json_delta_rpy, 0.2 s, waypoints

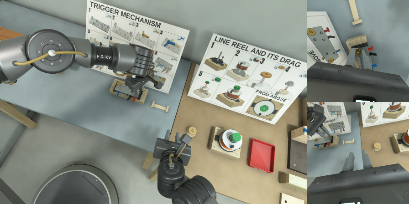R 538 -222 145, 69 32 -65, 42 -91 0, 24. L 635 9 65, 0 0 -100, -98 17 0, 16. Base. Camera 309 -231 843, 37 18 -91, 61 -79 9

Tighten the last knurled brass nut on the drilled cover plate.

{"right": {"position": {"x": -0.2, "y": 0.3, "z": 0.3}}, "left": {"position": {"x": -0.7, "y": 0.3, "z": -0.2}, "rotation": {"roll": 0.0, "pitch": 0.0, "yaw": -0.3}, "grip": 0.09}, "base": {"forward": 0.1, "left": 0.0, "turn_left": 0.0}}
